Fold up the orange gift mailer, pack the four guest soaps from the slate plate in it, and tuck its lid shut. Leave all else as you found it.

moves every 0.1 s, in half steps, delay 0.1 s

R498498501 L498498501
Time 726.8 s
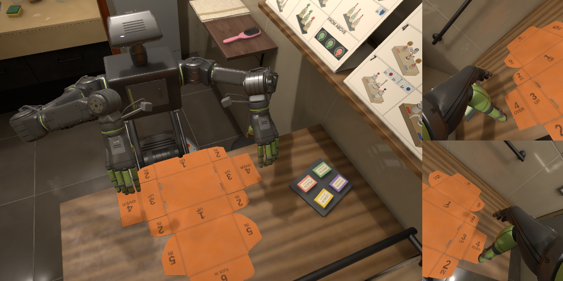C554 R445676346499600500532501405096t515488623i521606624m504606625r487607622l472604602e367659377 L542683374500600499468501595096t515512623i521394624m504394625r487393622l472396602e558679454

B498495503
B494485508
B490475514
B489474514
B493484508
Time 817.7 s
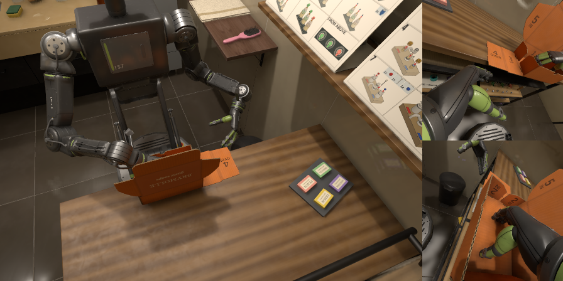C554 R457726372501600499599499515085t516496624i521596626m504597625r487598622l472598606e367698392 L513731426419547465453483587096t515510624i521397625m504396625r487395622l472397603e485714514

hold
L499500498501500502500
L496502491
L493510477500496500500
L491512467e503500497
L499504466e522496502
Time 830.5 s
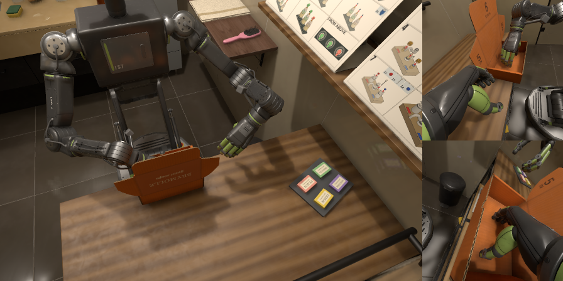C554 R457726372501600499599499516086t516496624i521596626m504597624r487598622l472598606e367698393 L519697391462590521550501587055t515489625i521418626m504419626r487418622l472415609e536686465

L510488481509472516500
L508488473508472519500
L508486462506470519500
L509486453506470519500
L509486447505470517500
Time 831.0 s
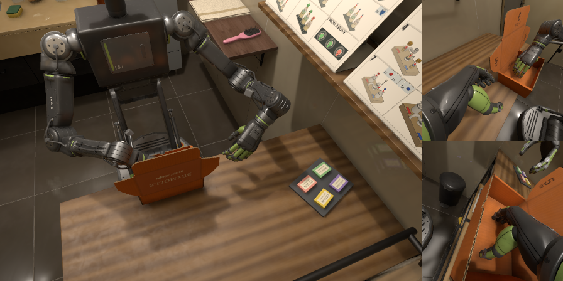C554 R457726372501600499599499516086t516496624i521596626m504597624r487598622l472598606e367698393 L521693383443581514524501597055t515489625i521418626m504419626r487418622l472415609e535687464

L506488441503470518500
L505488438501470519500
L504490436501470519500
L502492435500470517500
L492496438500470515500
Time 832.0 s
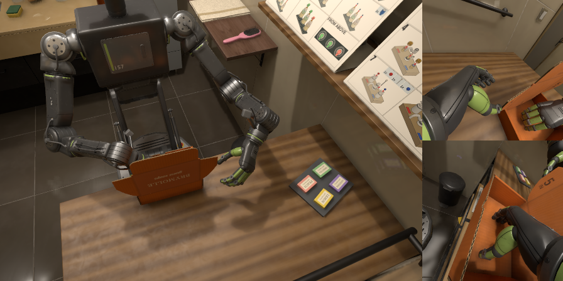C554 R457726371501600499599499515086t517494624i521596626m503595624r487598622l472598606e367698393 L513690357423562484479500598058t510491624i521418626m504418626r487418622l472415609e526691453

L436502556500498500500t506498500i500501499m500501499r500504500l500505500
L427502534500496500500t505494500i500503499m500502499r500501500l500502500
L424500509500494500500t503491500i500506500m500504500r500504500l500504500
L431498489500492500500t503488499i500507500m500505500
L445498477500490500500t502492500r500507500l500507500
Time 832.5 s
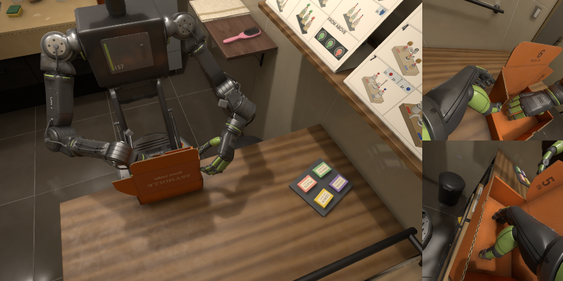C554 R457726371501600499599499515086t516495624i521596625m503595624r487598622l472598606e367698393 L497690365424562481475500597050t513487624i521421625m504422625r487421622l473419610e521700463

L453498474501492502500t503494500i501504500
L461498479501494502500t503494500i501505500
L470498484500496500500i501506500
L477500486500498500500
L482500488500498500500t503493500i501507500
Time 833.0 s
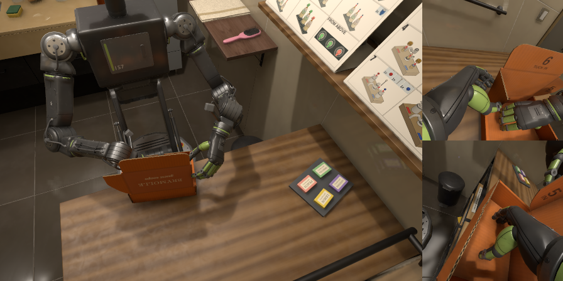C554 R457726371502600499599499515086t516493623i520597625m503593624r487598622l472598606e366698393 L490690360426562474467500594048t513486624i520420625m504424625r487427622l473425610e517702459

L485500489t502491499i501508500
L488500492500500500500t501490499m500501500
L491500493t501486498i501511499m500503499r500502500l500502500
hold
hold
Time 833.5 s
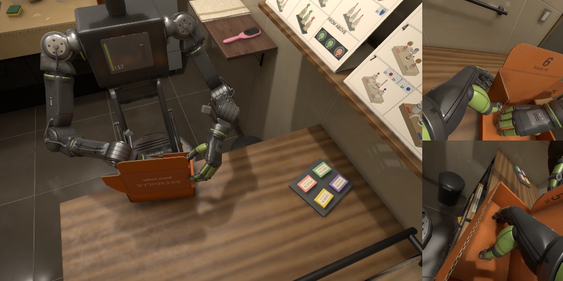C554 R457726371502600499599499515087t516493623i520597625m503593624r487598622l472598606e366698393 L488690357426561473465500594049t515487625i521421626m504425624r487428622l473426610e515702457

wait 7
L498498501500500500500
hold
hold
hold
L498498501500500500500
hold
hold
hold
hold
hold
L503498501499502498500
L516498508500508494500
L535498518502512488500
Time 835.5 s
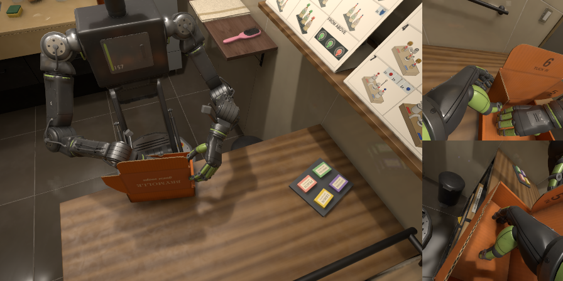C554 R457726371501600499599499515087t516494623i521597625m503593624r487598622l472598606e366698393 L488690358426561473465499594049t514487625i521421625m504425624r488429622l473427610e515702458

L556498527504512483500
R495512504t499503501 L566500534505514481500i499505499
R495474493505492502500t499502501i500501500m501504501r500501500l500501500 L557498539504516479500t500499500i500499500m500499501r500498500l500498500
R495432483508490503500t499499501i500503500m501506501r500503500l500502499 L539496549505518474500t500508501i500493501m500495501r500494500l500494500
R488404481507494501500t499497500i500504500l500503499 L518496562504522473500t500512502i500491501m500494501r500492500l500491500
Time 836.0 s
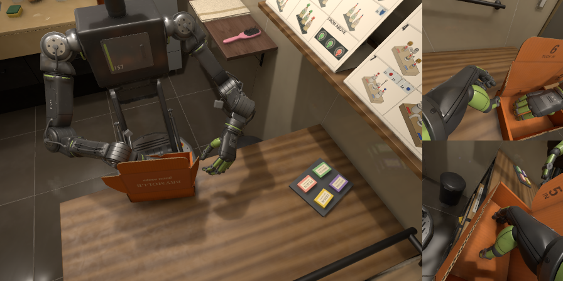C554 R457725371501600500599499517086t516496624i521597625m503596625r487598622l472598606e367697391 L502690365433573484477500597030t515473623i521430624m504427624r487429622l473427610e525696461

R470408490510502503500t500501500i500499500m501500500r500500499l501500500 L498496574504524473500t500512501i500492500m500494500r500492500l500492500
R444420499512514504500t500502500i500498500m500499500r500498500l500501500 L474498584504522473500i500495500m500496500
R421432502516524502500t500504500i500495500m500495500r500495500l500498501 L454500588501520471500t500505500i500496500m500497500r500496500l500497500
R410446502518530501500i500499500m500499500 L440504587500520472500
R410460496520534501500t500507501i500497501m500498500r500495500l500496502 L436506578500520474500
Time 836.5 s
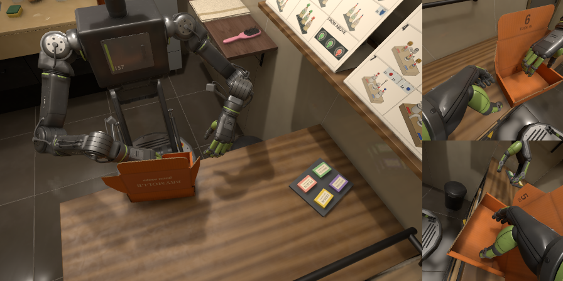C554 R446703368499599510600500510086t515496625i521597625m504598625r487598622l472598606e362689385 L500690385453588498496501600053t515487624i521419625m504419625r487419622l473416610e533692472

R418474484522532500500t500501500i500499500 L440508548500522474500
R422486473521530498500t500504500i500497500m500498500r500496500l500496502 L441510515498524475500
R426492465521528498500t500501499m500495500 L435510479497526476500
R426496461522528495500t500502499i500497499m500495500r500496500l500497501 L425512453495528476500
R430496459521528494500t500503500i500497500m500495500 L419514438495528476500e451506399
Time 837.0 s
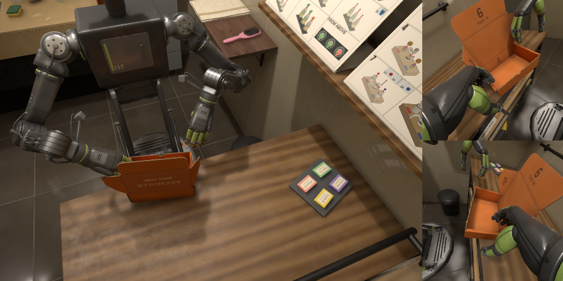C554 R424696364506596528598500480077t515502625i521593626m504594625r488591622l472593608e344688389 L484694395476597504517500598055t515488624i521418625m504418625r487417622l473415610e533692469

R437496463521528494500t500505500i500496500m500495500r500497500l500497501 L422518435494526479500
R452494468521528494500t500503500i500499500m500499500r500498500 L435528440493522483500
R471494471519528492500t500506500i500497500m500499500r500497500l500497501 L453542448494516485500
R492492471518528491500t500511500i500494500m500498500 L469566454497510488500
R507490469518528491500t500509500m500497500r500498500l500498500 L480586461500508489500
